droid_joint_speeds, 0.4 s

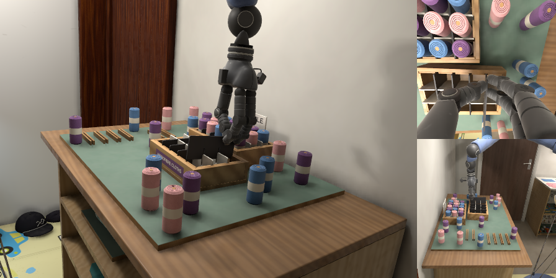R joints 108 25 -126 99 -66 14 -125, 773 -155 118, -6 -7 -100, 27 -96 5, 0, tips 0 -10 176, 15 10 178, -15 10 178. Torso joints 716. Base. Camera 479 -918 339, 29 92 -28, 96 -28 8

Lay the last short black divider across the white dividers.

[-0.05, 0.05, -0.01, 0.09, 0.09, -0.19, 0.06, 1.00, 0.000, 0.000, 0.000, 0.000, 0.000, 0.000, 0.000, 0.000, 0.000, 0.000, 0.000, 0.000, 0.000]
